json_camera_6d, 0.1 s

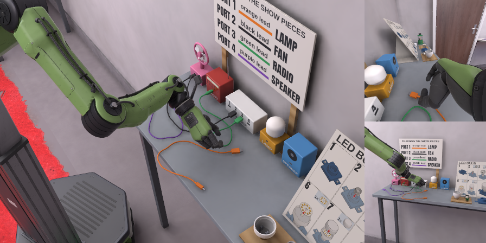R 120 57 1373, 68 50 53, 11 65 -75, 13, tips 17 28 106, 17 67 107, 7 43 75, -10 40 66. Base. Camera 1127, -8 -67 -74
{"arm": {"position": [0.120, 0.057, 1.373], "rotation": [0.722, -0.575, -0.384, 0.115, 0.647, -0.754], "gripper": 0.013, "thumb": [0.017, 0.028, 0.106], "index": [0.017, 0.067, 0.107], "middle": [0.007, 0.043, 0.075], "ring": [-0.010, 0.040, 0.066]}, "base": [0.000, 0.000, 0.000]}

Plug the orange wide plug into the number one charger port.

{"arm": {"position": [0.132, 0.064, 1.383], "rotation": [0.734, -0.550, -0.398, 0.101, 0.668, -0.737], "gripper": 0.012, "thumb": [0.017, 0.027, 0.106], "index": [0.017, 0.066, 0.107], "middle": [0.007, 0.043, 0.075], "ring": [-0.010, 0.040, 0.066]}, "base": [0.000, 0.000, 0.000]}
